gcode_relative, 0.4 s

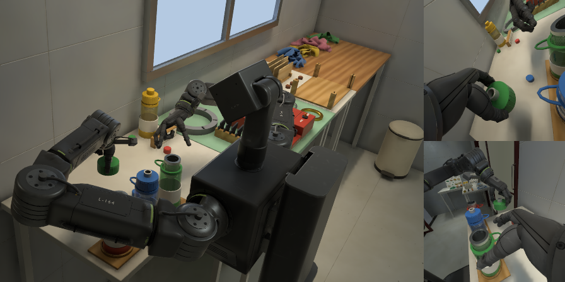R 371 -163 1012, -57 49 -66, 65 76 1, 81, tips 12 -7 104, 20 86 105, 5 86 105, -8 33 55, -18 32 50. L 471 21 987, 0 1 -100, -66 75 0, 55, tips 13 -6 104, 20 -74 105, 5 -73 105, -8 -34 48, -18 -34 44. Base. Camera -254 817 1736, 39 -77 -51, -85 -52 13

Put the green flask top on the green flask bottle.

T1 G91 G1 X5.9 Y-11.9 Z-25.5 A8.3 B9.2 C-9.9 S80.6
T2 G91 G1 X-38.3 Y-66.3 Z29.0 A-0.1 B0.1 C15.8 S40.1
T2 M100 (ring) -0.5 -0.9 -1.2
T2 M100 (little) -0.3 -0.9 -1.0
